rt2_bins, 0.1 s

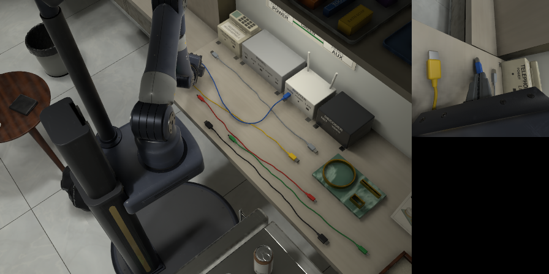R 406 347 27, 60 57 -55, 50 26 82, 2. Camera -165 -816 1418, 24 51 -83, 84 -54 -9

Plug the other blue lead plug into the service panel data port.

0 127 128 129 132 139 127 255
